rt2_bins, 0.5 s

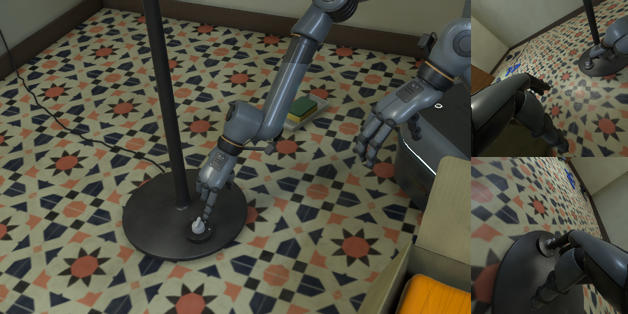R 693 -210 73, 11 -18 -98, 82 57 -1, 69, tips 17 -13 122, 29 101 125, 6 44 75, -13 40 67. L 424 81 374, 0 0 -100, -100 0 0, 96, tips 17 13 122, 29 -106 123, 6 -107 125, -18 -107 121. Camera 937 753 1026, -23 -73 -64, -94 34 -6

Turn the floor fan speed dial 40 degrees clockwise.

0 121 132 153 128 128 128 71 128 128 128 128 128 128 128 128 128 128 128 128 128 128 128 128 128 128 0 128 128 128 128 128 128 128 128 128 128 128 128
